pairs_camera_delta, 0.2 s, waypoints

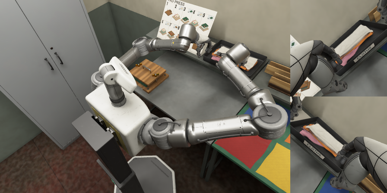R 501 -159 1104, 18 58 79, 57 -72 40, 46, tips 13 20 134, 25 82 136, 7 82 135, -11 43 71. L 356 -264 1219, 20 60 78, -80 55 -22, 48, tips 13 -19 134, 26 -83 135, 7 -83 135, -11 -44 71. Base. Camera 2050, -14 -64 -76

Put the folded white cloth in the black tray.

R: position x=-8 y=+12 z=-9 rotation rx=-0.7 ry=-1.0 rz=-0.4 grip=+19 thumb thumb_x=-2 thumb_y=-11 thumb_z=+0 index index_x=+0 index_y=+11 index_z=+0 middle middle_x=+0 middle_y=+11 middle_z=+0 ring ring_x=+0 ring_y=+0 ring_z=+0 | L: position x=-16 y=+6 z=-2 rotation rx=-0.4 ry=+0.3 rz=+1.1 grip=+19 thumb thumb_x=-2 thumb_y=+11 thumb_z=+0 index index_x=+0 index_y=-11 index_z=+0 middle middle_x=+0 middle_y=-11 middle_z=+0 ring ring_x=+0 ring_y=+0 ring_z=+0 | base forward=+0 left=+0 turn_left=+0.0
